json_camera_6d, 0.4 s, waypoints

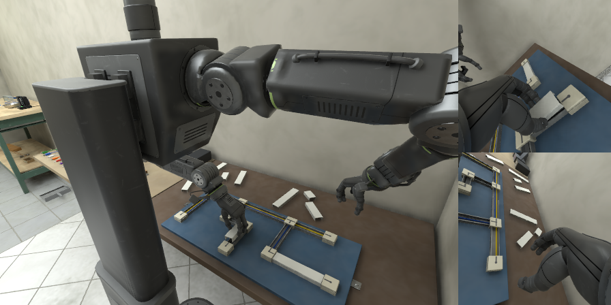R 350 153 680, 5 91 42, -23 -39 89, 50, tips 13 8 104, 20 71 105, 5 71 106, -8 34 56, -18 33 50. L 21 249 750, 16 93 34, -79 -8 61, 24, tips 13 -19 104, 20 -56 106, 5 -55 105, -8 -36 47, -19 -35 42. Base. Camera 580, -5 -91 -42
{"right": {"position": [0.350, 0.153, 0.680], "rotation": [-0.971, 0.144, -0.193, -0.234, -0.393, 0.889], "gripper": 0.050, "thumb": [0.013, 0.008, 0.104], "index": [0.020, 0.071, 0.105], "middle": [0.005, 0.071, 0.106], "ring": [-0.008, 0.034, 0.056], "little": [-0.018, 0.033, 0.050]}, "left": {"position": [0.021, 0.249, 0.750], "rotation": [-0.594, 0.364, -0.718, -0.788, -0.083, 0.610], "gripper": 0.024, "thumb": [0.013, -0.019, 0.104], "index": [0.020, -0.056, 0.106], "middle": [0.005, -0.055, 0.105], "ring": [-0.008, -0.036, 0.047], "little": [-0.019, -0.035, 0.042]}, "base": [0.000, 0.000, 0.000]}

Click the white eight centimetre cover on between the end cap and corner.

{"right": {"position": [0.350, 0.153, 0.680], "rotation": [-0.971, 0.144, -0.192, -0.234, -0.393, 0.889], "gripper": 0.050, "thumb": [0.013, 0.008, 0.104], "index": [0.020, 0.071, 0.105], "middle": [0.005, 0.072, 0.106], "ring": [-0.008, 0.034, 0.056], "little": [-0.018, 0.033, 0.050]}, "left": {"position": [0.021, 0.253, 0.756], "rotation": [-0.624, 0.291, -0.725, -0.773, -0.093, 0.628], "gripper": 0.009, "thumb": [0.015, -0.042, 0.097], "index": [0.018, -0.044, 0.102], "middle": [0.004, -0.043, 0.101], "ring": [-0.008, -0.035, 0.047], "little": [-0.018, -0.035, 0.042]}, "base": [0.000, 0.000, 0.000]}
